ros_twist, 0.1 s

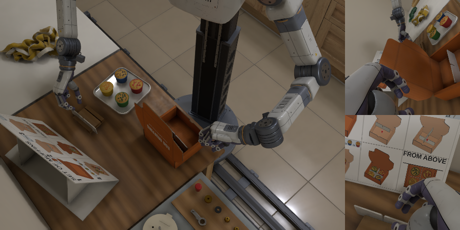R 481 -324 876, 11 49 -87, 98 -22 0, 21, tips 15 29 125, 24 65 125, 7 65 125, -10 40 66, -21 39 60. L 444 235 999, 35 -30 -89, 6 95 -30, 24, tips 15 -27 125, 24 -66 125, 6 -66 125, -10 -40 66, -22 -39 60. Base. Camera 1037 437 2164, -46 -27 -85, -50 87 0

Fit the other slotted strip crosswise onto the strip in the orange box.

right_twist: {linear: {x: 0.014, y: -0.018, z: -0.017}, angular: {x: 0.00, y: 0.00, z: 0.00}}
right_gripper: {position: 0.022}
right_thumb: {thumb_x: 0.000, thumb_y: 0.000, thumb_z: 0.000}
right_index: {index_x: 0.000, index_y: 0.000, index_z: 0.000}
right_middle: {middle_x: 0.000, middle_y: 0.000, middle_z: 0.000}
right_ring: {ring_x: 0.000, ring_y: 0.000, ring_z: 0.000}
right_little: {little_x: 0.000, little_y: 0.000, little_z: 0.000}
left_twist: {linear: {x: 0.000, y: 0.000, z: 0.000}, angular: {x: 0.00, y: 0.00, z: 0.00}}
left_gripper: {position: 0.024}
left_thumb: {thumb_x: 0.000, thumb_y: 0.000, thumb_z: 0.000}
left_index: {index_x: 0.000, index_y: 0.000, index_z: 0.000}
left_middle: {middle_x: 0.000, middle_y: 0.000, middle_z: 0.000}
left_ring: {ring_x: 0.000, ring_y: 0.000, ring_z: 0.000}
left_little: {little_x: 0.000, little_y: 0.000, little_z: 0.000}
cmd_vel: {linear: {x: 0.000, y: 0.000}, angular: {z: 0.00}}
